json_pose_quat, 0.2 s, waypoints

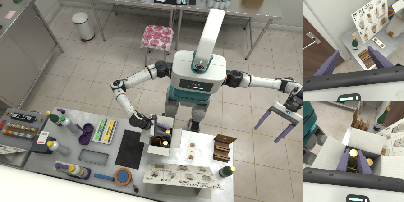R 443 -129 220, -11 70 -71, 99 16 1, 28. L 414 382 374, 61 -35 -71, -50 -87 0, 100. Base. Camera 828 -133 1315, -47 -11 -88, -19 98 -2
{"right": {"position": [0.443, -0.129, 0.220], "rotation": [0.290, -0.598, -0.704, -0.251], "gripper": 0.028}, "left": {"position": [0.414, 0.382, 0.374], "rotation": [0.099, 0.893, -0.240, 0.368], "gripper": 0.100}, "base": [0.000, 0.000, 0.000]}

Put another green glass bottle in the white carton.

{"right": {"position": [0.443, -0.130, 0.196], "rotation": [0.291, -0.599, -0.703, -0.249], "gripper": 0.000}, "left": {"position": [0.413, 0.382, 0.375]}}
